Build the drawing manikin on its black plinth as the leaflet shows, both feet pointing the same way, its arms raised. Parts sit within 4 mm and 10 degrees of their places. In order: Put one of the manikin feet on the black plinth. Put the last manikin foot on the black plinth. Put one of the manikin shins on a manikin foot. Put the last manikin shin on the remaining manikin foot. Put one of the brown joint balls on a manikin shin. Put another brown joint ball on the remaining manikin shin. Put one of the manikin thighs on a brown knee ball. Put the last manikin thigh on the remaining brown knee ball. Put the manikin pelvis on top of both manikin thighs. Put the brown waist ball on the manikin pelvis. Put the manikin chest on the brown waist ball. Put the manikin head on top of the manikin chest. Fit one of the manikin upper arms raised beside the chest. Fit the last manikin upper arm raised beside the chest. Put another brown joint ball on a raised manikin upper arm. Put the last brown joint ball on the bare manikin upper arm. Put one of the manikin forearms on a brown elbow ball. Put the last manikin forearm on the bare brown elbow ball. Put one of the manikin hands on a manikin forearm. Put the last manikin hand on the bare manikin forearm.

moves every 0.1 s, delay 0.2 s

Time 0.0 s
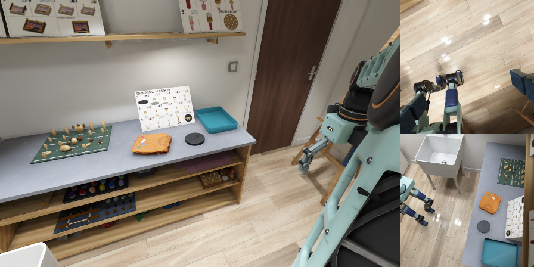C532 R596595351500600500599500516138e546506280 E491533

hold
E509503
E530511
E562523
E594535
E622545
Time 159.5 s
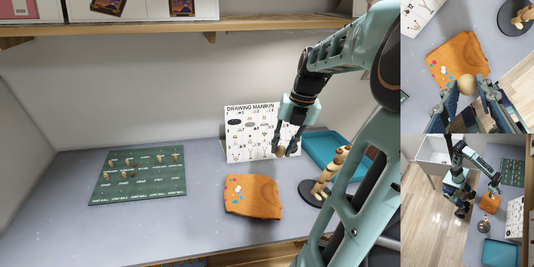C538 R571600361499600499593501463032e546505281 E503539

R552483509500510499500
R553483509500510499500
R552484509500509499500
R553485509500509499500
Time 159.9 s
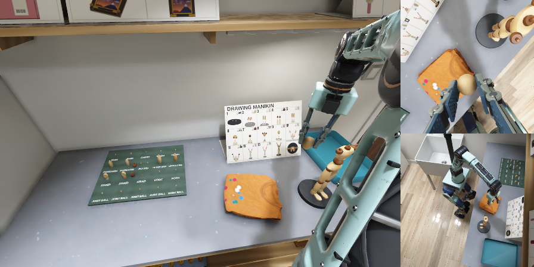C538 R594593364499600499587500450032e555509287 E503539

R552488509501509499500
R550491508501508499500
R538499506500507499500
R523506505500506500500
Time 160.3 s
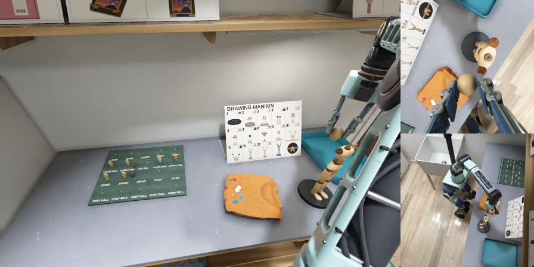C538 R617586368499600499579500439032e567517297 E503539

R510506503
hold
hold
R499499500500500499500
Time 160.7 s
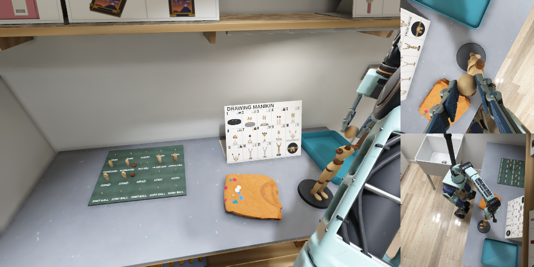C538 R628587370499600499574500433032e574524302 E503539

R500500500
hold
R500501499
R499502495
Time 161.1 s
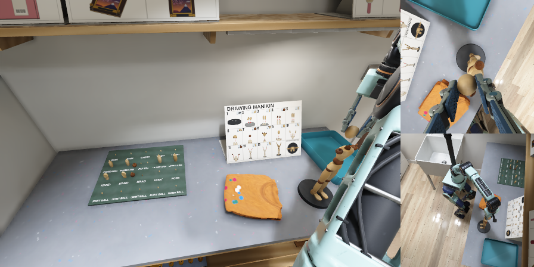C538 R629587370500600499574499433032e574523302 E503539

R499502491501501501500
R499503489
R500503490
R499503492
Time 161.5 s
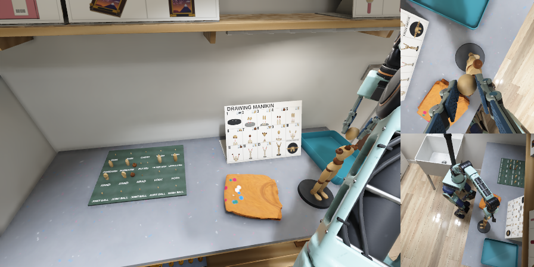C538 R628588368500600500573500432032e573522300 E503539

R500503494
R500502497
R500502499
R500504500
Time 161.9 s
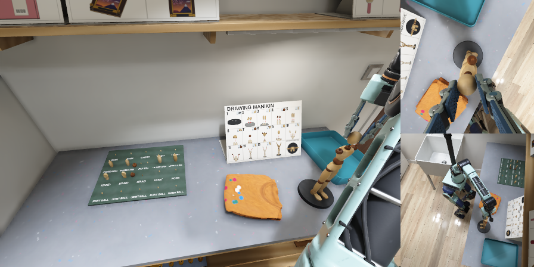C538 R628589364499600500573501432032e572519297 E503539

R500505500
R500506500
R500506500
R500506500
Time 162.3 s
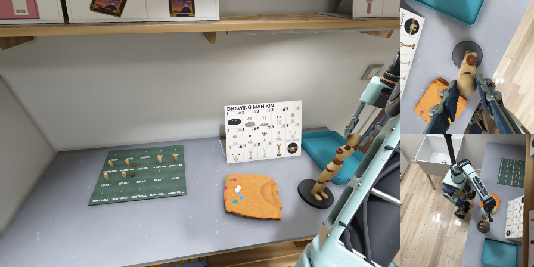C538 R628591364499600500573501432032e572519297 E503539

R500505500
R500503500
hold
hold
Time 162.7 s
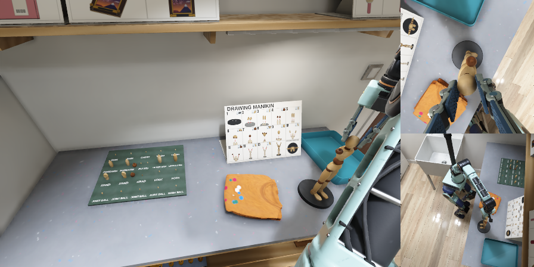C538 R628593364499600500573501432032e572519297 E503539

R500501500500500501510
hold
R500501500
hold
hold
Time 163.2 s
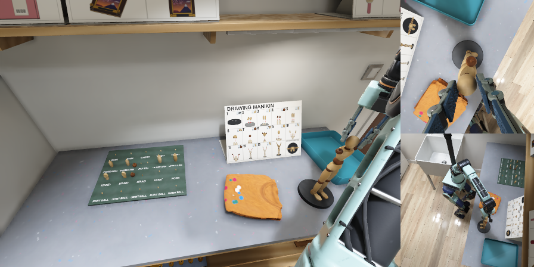C538 R628593364498600500573501432041e572519297 E503539

hold
R500489500
R499477500
R492466503502498499500
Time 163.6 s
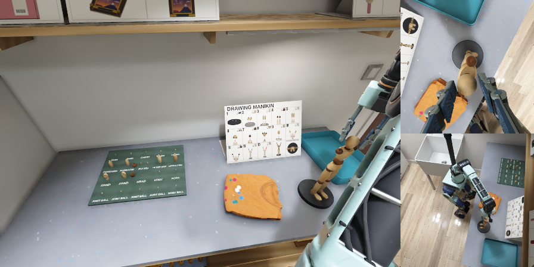C538 R628593364498600500573501432042e572519297 E503539

R482465506503495499500
R467478510503494499500
R456497513503495499489
R451512515503495499500
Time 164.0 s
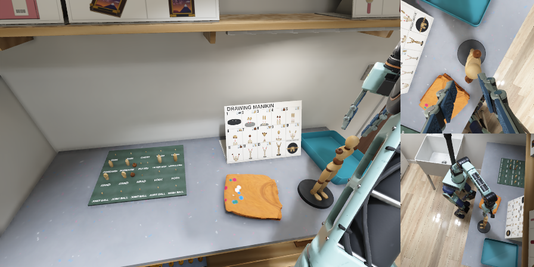C538 R623579366500600503576502435042e569517296 E503539

R451518514503496499500
R452521514503496499500
R452522514503496500500
R452522514502495500500
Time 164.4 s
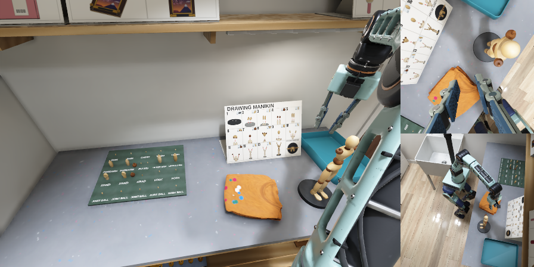C538 R602585372501600508581504441031e559511291 E503539

R453521514502496499500
R453521514503496499500
R452521514503496499500
R454521514503496499500
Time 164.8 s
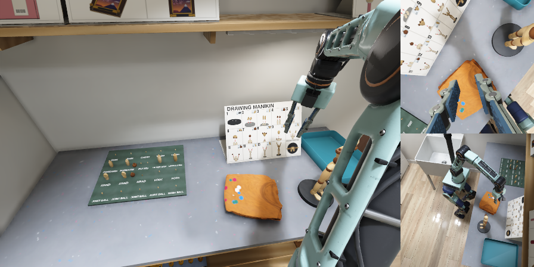C538 R581594378502599511584504446031e551508289 E503539

R452522514503495499500
R452522514503495499500
R452522514503496499500e494503509
R453521514503496499500
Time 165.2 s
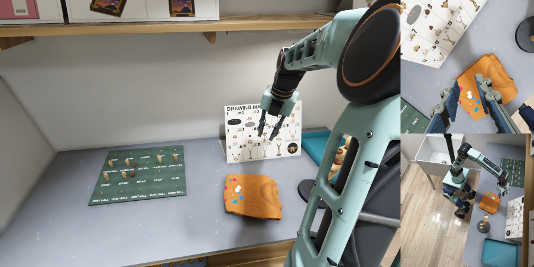C538 R560604384503599516588505452031e546508290 E503539

R454521514502496500500
R453521514502496499500
R453522514503496499500
R452522514503496499500
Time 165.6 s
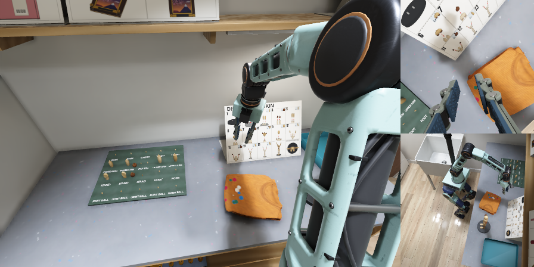C538 R540613390504598519590505458031e543510295 E503539

R454521514503496499500
R452521514503495499500
R452521514503496499500
R453522514503496499500
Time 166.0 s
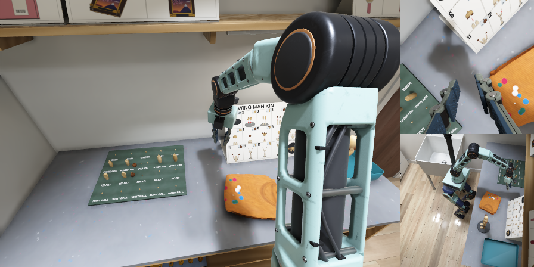C538 R519623396505597523593504463031e536514303 E503539

R453522514503496498500
R453522514503496498500
R452521514503496499500
R453522514503496499500
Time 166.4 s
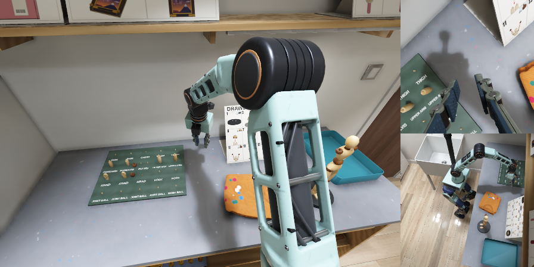C538 R498632402506596526595503469031e525521312 E503539

R454523514503496499500
R455525513503496499500
R459526512503496498500
R471523509
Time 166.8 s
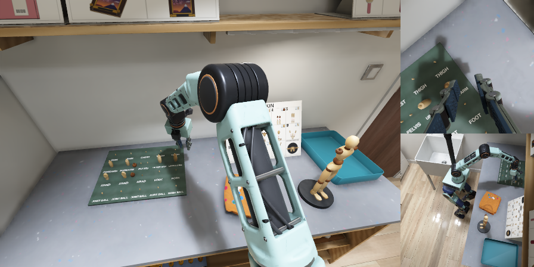C538 R478642408506595530597502475031e513531319 E503539

R484518505502498500500
R495509502
R499503501
hold
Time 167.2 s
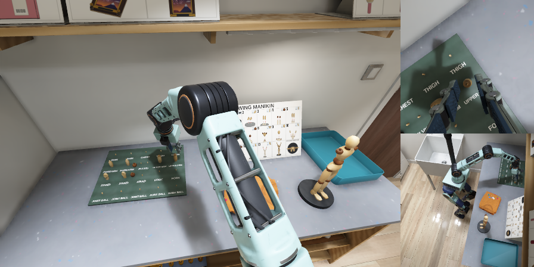C538 R467652410507594532598500478031e503541324 E503539

R501500500
R501501500
R500510500
R499520501500500499500
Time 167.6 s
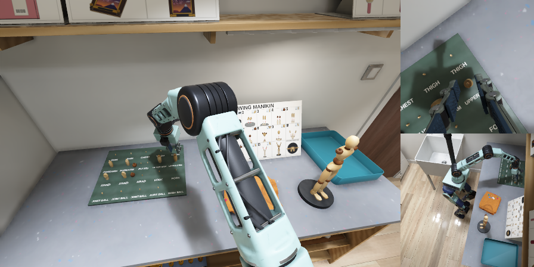C538 R467652411506594533598501478031e503541324 E503539

R498527501
R499527500
R500520499
R500512500e501506504
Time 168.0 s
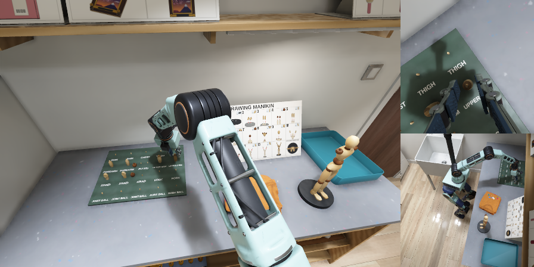C538 R466661411507594533598500478031e501545326 E503539

R500505500
hold
hold
R499500500500500500469
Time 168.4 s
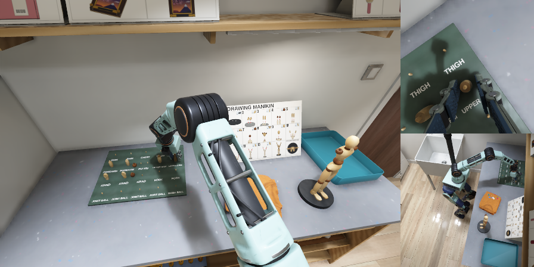C538 R466666411507594533598500478031e500549328 E503539

hold
R500500500
hold
hold
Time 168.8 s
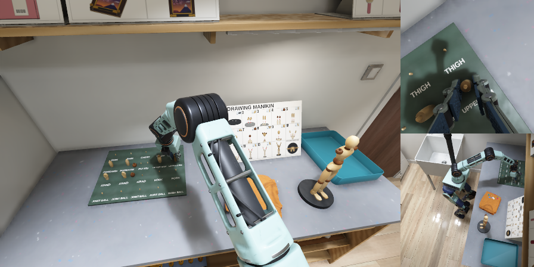C538 R466666411507594533598500478019e500549328 E503539

hold
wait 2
R500488500500500501500
R503476499500501501500
R514464497499503502500
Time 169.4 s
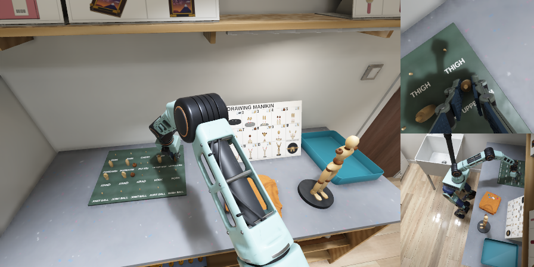C538 R466665411507594533598500478018e500549328 E503539

R527462494498504502500
R538464492498505503500
R544470490499504502500
R547476489498504502500
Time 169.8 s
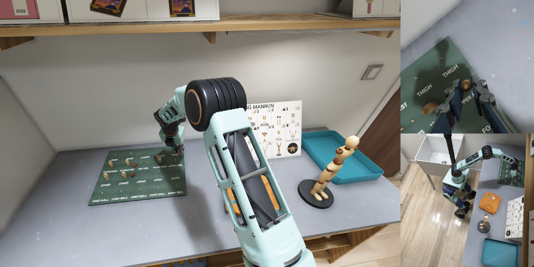C538 R474650409505595532597503474018e507539324 E503539

R548478489498504502500
R549479490498504502500
R550479489498504501500
R549479489498504502500
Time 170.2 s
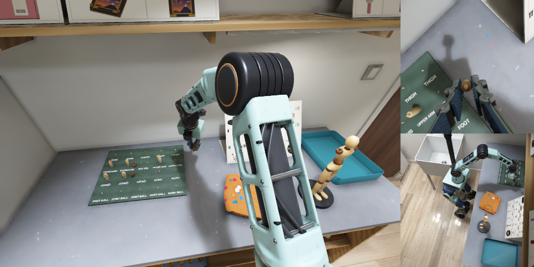C538 R495639405504595530595506469018e520526317 E503539

R549479489498504502500
R550479489498504502500
R550480489498504502500
R550479489498504502500
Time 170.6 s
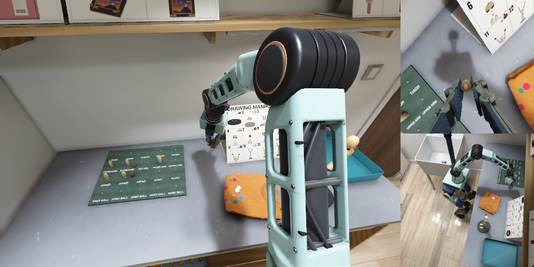C538 R516630400502596528592509463018e532518309 E503539

R549479489498504502500
R548479489498504501500e520493483
R549479489498505501500
R550479490499505502500
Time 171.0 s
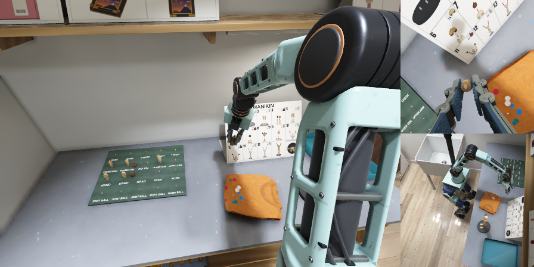C538 R538621395501597526590511457018e542513301 E503539

R549480490499504502500
R549480489498504502500
R549479489498504502500
R549479489498504502500
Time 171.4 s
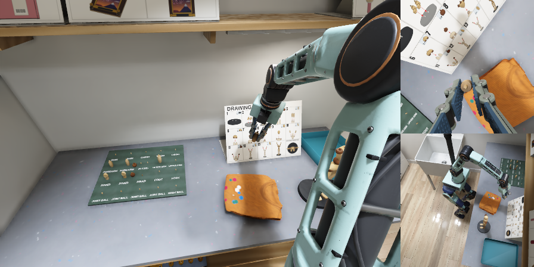C538 R559611391500597524587512452018e549510294 E503539

R549480489498504501500
R549480490498504501500
R550479490499504502500
R550479489499504502500
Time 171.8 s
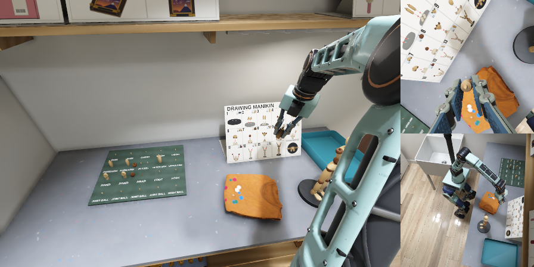C538 R581602386498598522583513446018e555510291 E503539

R549479489498504501500
R549479489498505501500
R549480490498505501500
R550480489499504501500
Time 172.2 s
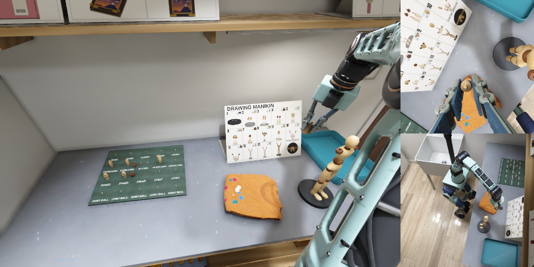C538 R602593382497598520579514441018e562512291 E503539

R550480490499504502500
R550481489498504502500
R549487488498504501500
R541503488499504501500
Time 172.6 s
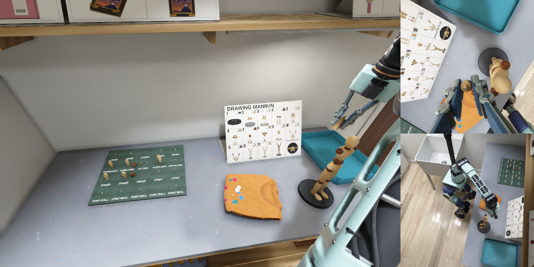C538 R624584377495598518575515436018e572518295 E503539

R530519488499504501500
R515524492
R502519496
R497510499
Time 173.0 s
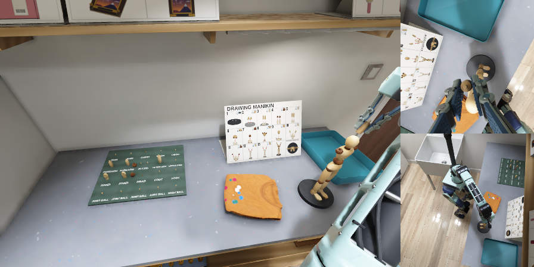C538 R640587372494599516571516431018e582526298 E503539

hold
hold
hold
R500502495
R501503491
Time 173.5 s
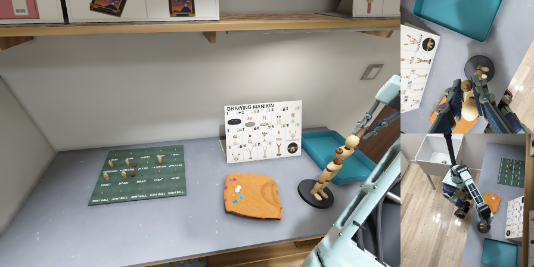C538 R640591371494599516571515431018e582525297 E503539

R501503491
R500503494
R500503497
R500503498
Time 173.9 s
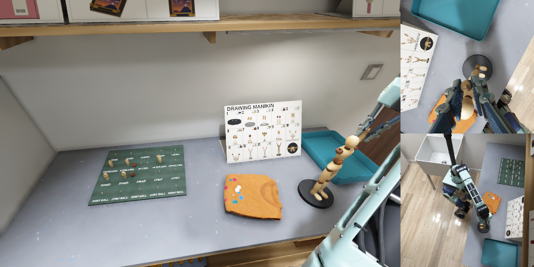C538 R640592369494599516571515431018e581524295 E503539

R499504499e502499496
R499504499
R499505499
R498505499
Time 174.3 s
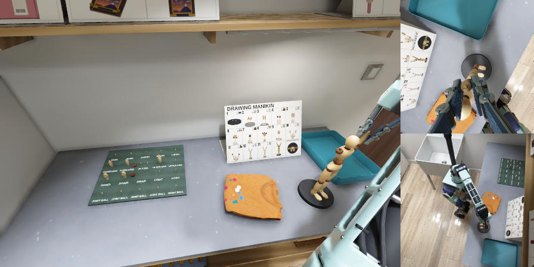C538 R640593367494599516571515431018e581523294 E503539

hold
hold
hold
R500503500
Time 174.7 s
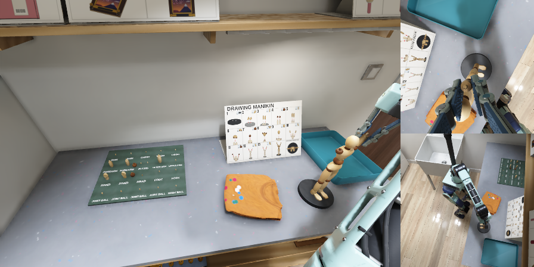C538 R639595367494599516571515431018e581523293 E503539

R499504500
R499503500
R499501500500500500511
hold
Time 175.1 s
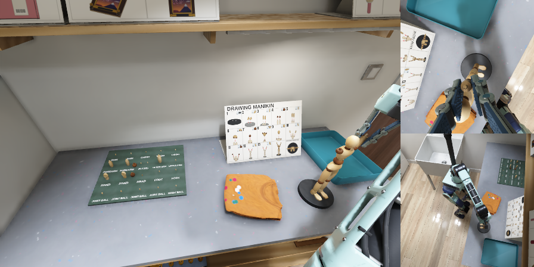C538 R639596367494599516571515431018e581523293 E503539

R500501500
hold
hold
hold
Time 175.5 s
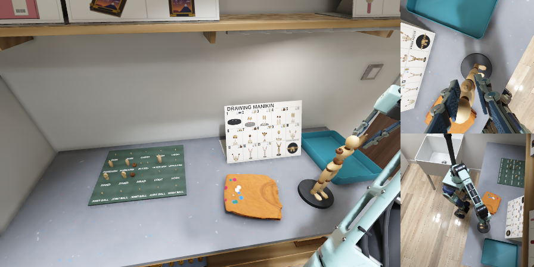C538 R639596367494599516571515431029e581522293 E503539

R503489501
R507477502
R509468503500499500500
R507464505500498499500
R494462507501496498500
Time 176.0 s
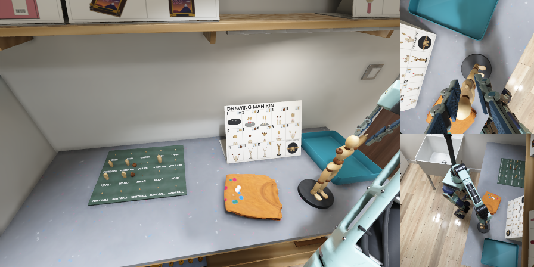C538 R640591367494599516571515431029e582523294 E503539

R478465509501494498500
R461481508501494498500
R451502506501495498503
R446513505500496498500
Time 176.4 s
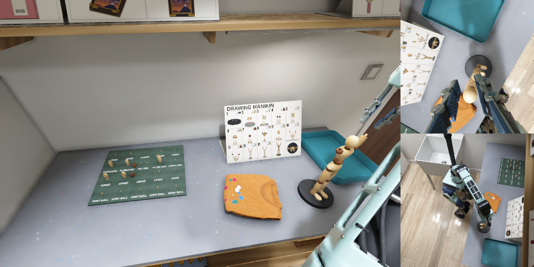C538 R637576370495598517575514435029e581524296 E503539

R446515505500496499500
R447516505501496499500
R448517504501496499500
R447516504500496499500
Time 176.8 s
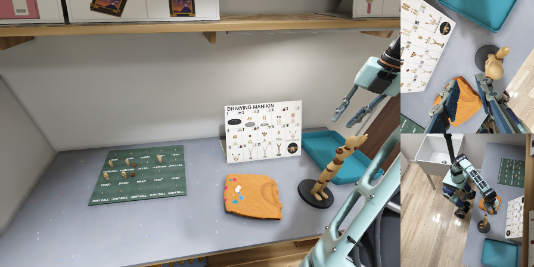C538 R615579373497598517580513441032e566513289 E503539

R447517505500496499500
R447517506500496499500
R448516505500496499500
R448517505501497499500
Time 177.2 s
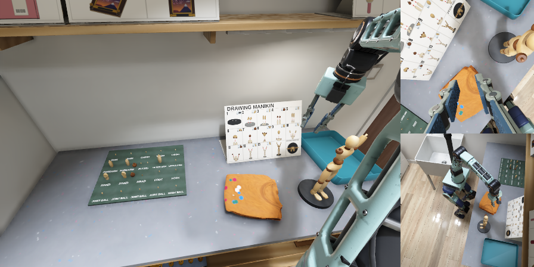C538 R592587374499598518583511446032e555507283 E503539

R447517506501497499500
R448517506500496499500
R447518507500496499500
R449518508501497499500
